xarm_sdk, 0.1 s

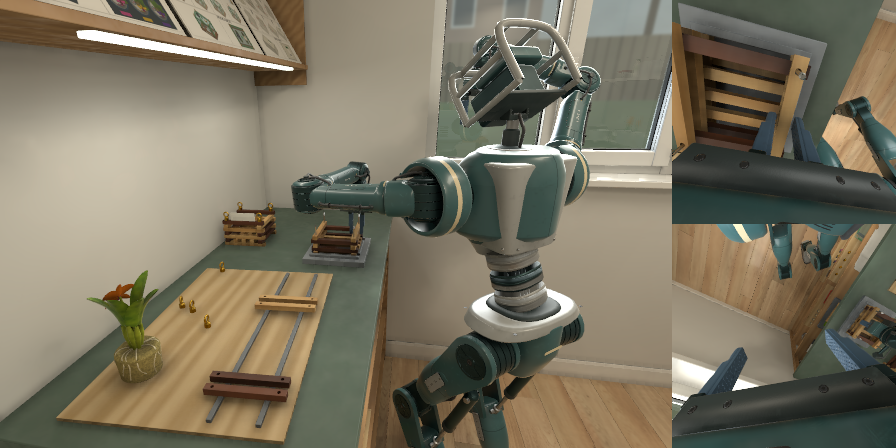R 302 -183 457, 0 0 -100, 0 100 0, 110. L 474 161 92, 1 1 -100, -62 -78 -1, 24. Base. Camera -574 776 550, 84 -43 -34, -46 -89 -2
right.set_servo_cartesian([301.8, -182.6, 457.5, -180.0, 0.0, -180.0])
right.set_gripper_position(850)
left.set_servo_cartesian([473.6, 160.8, 92.3, -179.4, 0.1, -38.5])
left.set_gripper_position(184)
base.move(0.0, 0.0, 0.0)

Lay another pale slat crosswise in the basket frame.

left.set_servo_cartesian([473.5, 161.1, 91.0, -179.7, 0.0, -38.4])
left.set_gripper_position(200)
base.move(-0.1, 0.0, 0.0)
